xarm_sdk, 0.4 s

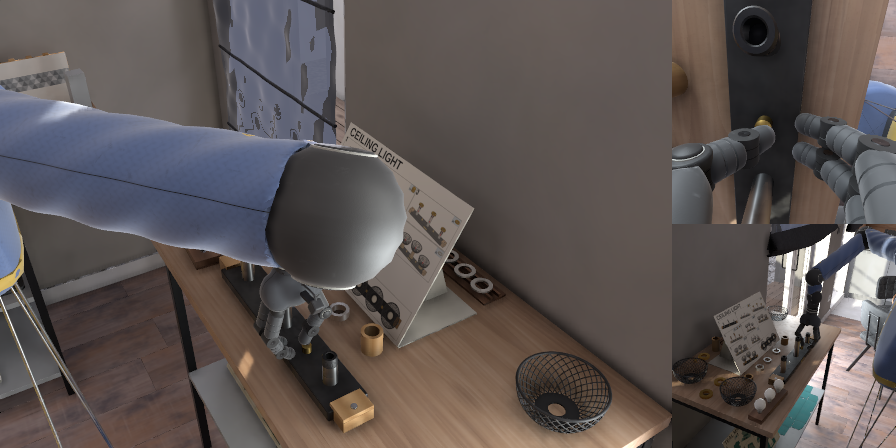R 540 -309 62, 1 6 -100, -100 0 -1, 17, tips 0 -20 175, 15 20 178, -15 20 178. Base. Camera 179 -1085 877, 42 72 -55, 86 -51 -2
arm.set_servo_cartesian([540.4, -308.5, 62.1, -179.3, 3.3, -89.8])
arm.set_gripper_position(97)
arm.move_thumb(0.0, -20.2, 175.3)
arm.move_index(15.2, 19.7, 177.9)
arm.move_middle(-15.2, 19.6, 177.9)
base.move(0.0, 0.0, 0.0)

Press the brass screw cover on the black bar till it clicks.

arm.set_servo_cartesian([539.0, -309.9, 71.2, -180.0, 3.4, -89.8])
arm.set_gripper_position(103)
arm.move_thumb(0.0, -21.2, 177.4)
arm.move_index(15.2, 19.5, 177.9)
arm.move_middle(-15.2, 19.5, 177.9)
